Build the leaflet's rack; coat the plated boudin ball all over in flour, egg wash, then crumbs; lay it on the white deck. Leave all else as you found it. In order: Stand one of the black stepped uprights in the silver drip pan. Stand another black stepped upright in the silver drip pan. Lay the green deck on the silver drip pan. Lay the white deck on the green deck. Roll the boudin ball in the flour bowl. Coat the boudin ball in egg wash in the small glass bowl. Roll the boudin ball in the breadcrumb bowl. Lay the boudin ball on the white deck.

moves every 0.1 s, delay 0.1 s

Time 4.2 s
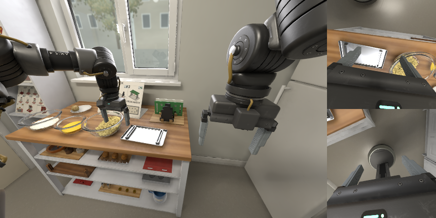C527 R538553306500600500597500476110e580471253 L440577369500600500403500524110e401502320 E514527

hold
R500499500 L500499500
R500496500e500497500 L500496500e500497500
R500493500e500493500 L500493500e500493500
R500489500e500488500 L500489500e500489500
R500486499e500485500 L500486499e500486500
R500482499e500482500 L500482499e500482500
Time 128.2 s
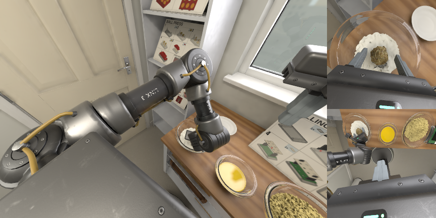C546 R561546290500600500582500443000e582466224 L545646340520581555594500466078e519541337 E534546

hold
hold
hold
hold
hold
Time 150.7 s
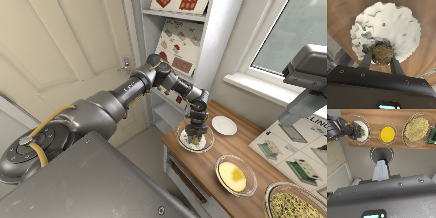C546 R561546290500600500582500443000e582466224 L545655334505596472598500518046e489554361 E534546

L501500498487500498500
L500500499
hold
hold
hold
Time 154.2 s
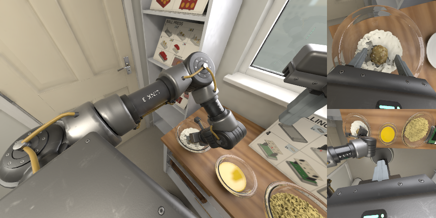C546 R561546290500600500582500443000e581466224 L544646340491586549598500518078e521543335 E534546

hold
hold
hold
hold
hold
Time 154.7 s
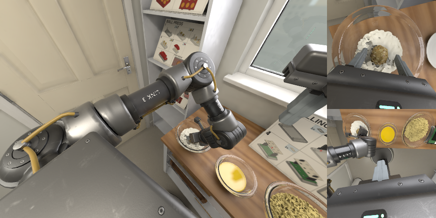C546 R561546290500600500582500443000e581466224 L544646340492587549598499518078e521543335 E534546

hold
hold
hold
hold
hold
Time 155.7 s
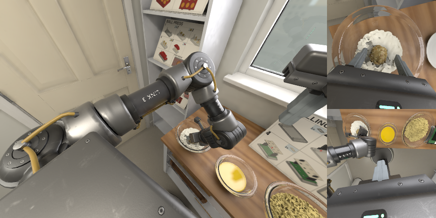C546 R561546290500600500582500443000e582466224 L544646340492587549598499518078e521543335 E534546

hold
hold
hold
hold
hold
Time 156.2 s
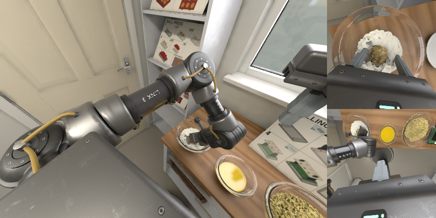C546 R561546290500600500582500443000e582466224 L544646340492587549598499518078e521543335 E534546

hold
hold
hold
hold
hold
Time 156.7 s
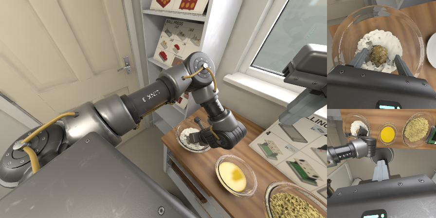C546 R561546290500600500582500443000e582466224 L544646340492587549598499518078e521543335 E534546

hold
hold
hold
hold
L497509500500500500496
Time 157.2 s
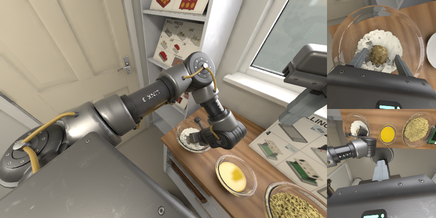C546 R561546290500600500582500443000e582466224 L544646340492587549598499518078e521543335 E534546

L495518500500500500489
L496522501
L499518501
L500510501
L500503500
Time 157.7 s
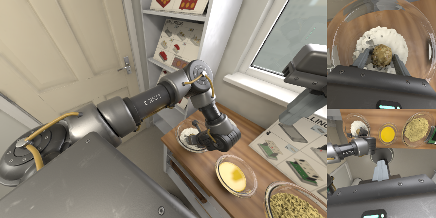C546 R561546290500600500582500443000e582466224 L543654340491587549598500518067e521549335 E534546

hold
L499500500500500500477
hold
L500500500
hold
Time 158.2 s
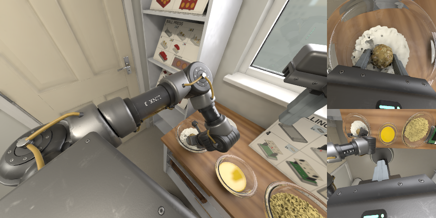C546 R561546290500600500582500443000e582466224 L543655340491586550598499518046e521550335 E534546

L500500499498500500500
L500501498492500499500e489493513
L501501497485500497500
L502501496481500496500
L502502494480501496500e464506535
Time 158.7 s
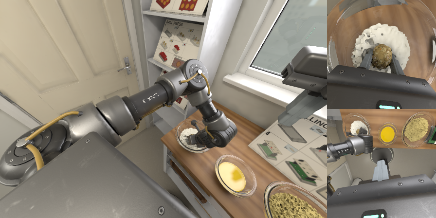C546 R561547290500600500582500443000e582466225 L543656340493591541598500518045e517549340 E534546

L502501495480501496500e462510534
L501501495479500496500
L502500495479500496500
L502501494480500496500
L502500494480500496500
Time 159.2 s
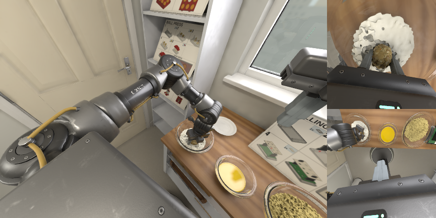C546 R561547290500600500582500443000e582466225 L544657336500600503598500517044e497553357 E534546

L502500494480500496500
L502500494480500496500
L502499495480500496500
L501499495480500496500
L501499495481500497500
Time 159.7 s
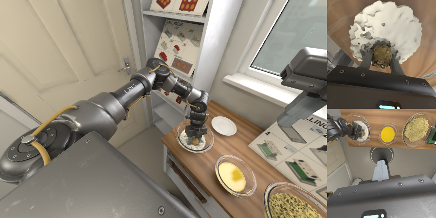C546 R561547290500600500582500443000e582466225 L545657334505596472598500517044e488558361 E534546

L501500497488500498500
L501500498495500499500
hold
hold
L500500500
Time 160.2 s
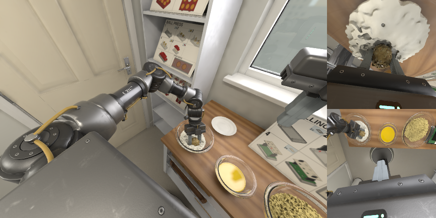C546 R561547290500600500582500443000e582466225 L545656332508589455598500517044e485562363 E534546

hold
hold
hold
hold
hold
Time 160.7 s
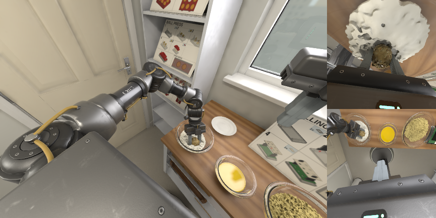C546 R561547290500600500582500443000e582466225 L545657332508589455598500517044e485562363 E534546

hold
hold
hold
hold
hold
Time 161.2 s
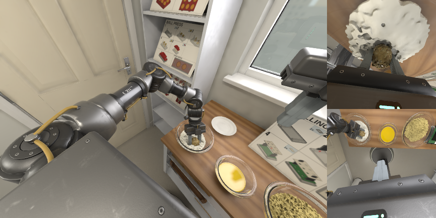C546 R561547290500600500582500443000e582466225 L545656332508589455598500517044e485562363 E534546

hold
hold
hold
hold
hold
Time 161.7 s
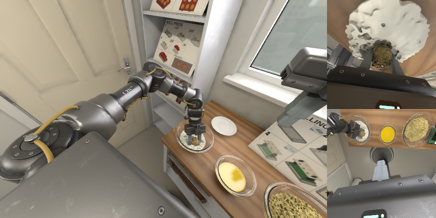C546 R561547290500600500582500443000e582466225 L545656332508589455598500517044e485562363 E534546

hold
L500489500
L500478500501501500500
L499472500504505499500
L497473500507509498500
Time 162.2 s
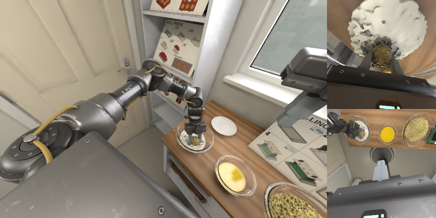C546 R561547290500600500582500443000e582466225 L545653332508589456599500517044e484559363 E534546

L496476501510513497500e503470498
L496480501511514496500e503472497
L496484501512515496500e504474496
L496485501512515497500e506476495
L496486501512515497500e505477495
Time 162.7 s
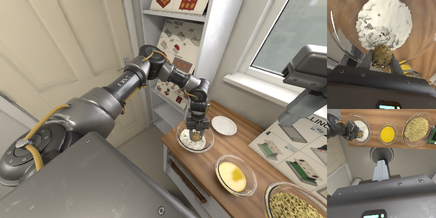C546 R561546290500600500582500443000e582466224 L543640333505595470600493495044e485545363 E534546

L497487500512515497500e506478494
L496487500512515497500e503479495
L496486501512516497500e504480494
L497485501511515496500e502479494
L497484499511515496500
